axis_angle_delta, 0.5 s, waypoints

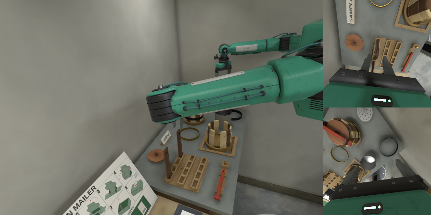R 662 -347 341, 0 -1 -100, -22 -97 1, 110. L 612 215 236, 0 0 -100, -94 -35 0, 34. Base. Camera 26 809 770, 69 -58 -44, -68 -72 -11

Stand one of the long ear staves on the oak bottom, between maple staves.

right position: 0.0 0.0 0.0
left position: -0.1 0.1 -3.1; rotation: 0.02 -0.25 -0.97 0.2
base: 0.0 0.0 0.0
